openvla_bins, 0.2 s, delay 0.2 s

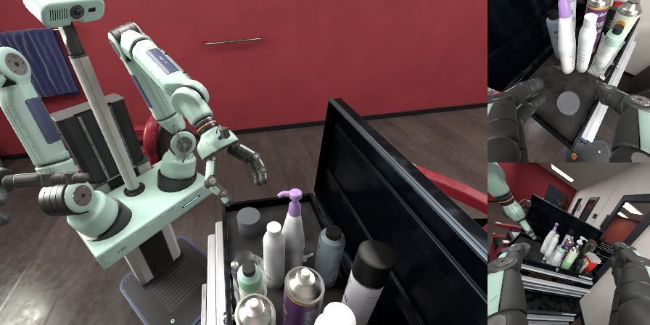R -370 53 478, 100 6 -8, -9 21 -97, 152, tips 0 -92 177, 15 90 178, -15 90 178. L -1 67 686, 52 85 -4, -75 43 -51, 89, tips 0 56 176, 15 -55 178, -15 -55 178. Camera 1682, -7 -81 -58

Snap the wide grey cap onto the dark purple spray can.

128 128 128 128 128 128 255 128 128 128 128 128 128 128 128 128 129 141 140 128 127 128 150 128 128 128 128 128 128 128 128 128
